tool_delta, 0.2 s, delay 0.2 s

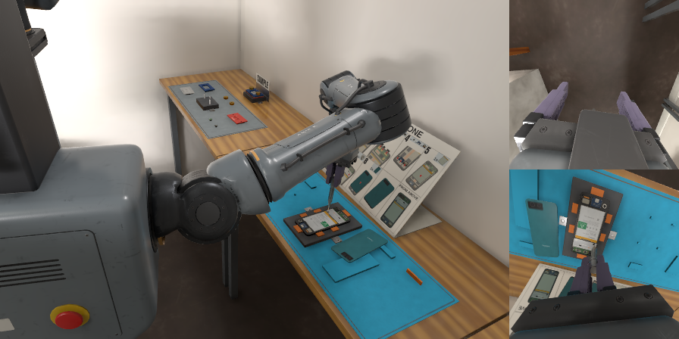R 249 613 888, 0 100 0, -79 0 62, 14. L -365 800 838, 0 100 0, 98 0 19, 94. Base. Camera 1572, 2 55 84, 100 -3 0

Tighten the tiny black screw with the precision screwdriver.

R502499503500500559491 L500499500 B500500500
